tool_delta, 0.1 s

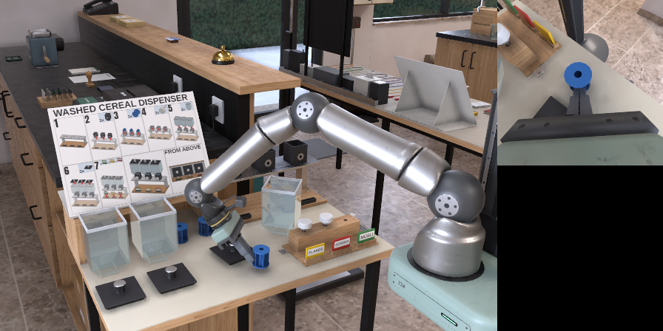R 7 773 1247, 61 78 -14, -25 1 -97, 1. Base. Camera 809, 0 38 93, 100 0 0

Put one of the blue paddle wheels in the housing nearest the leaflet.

R522490470500492506499
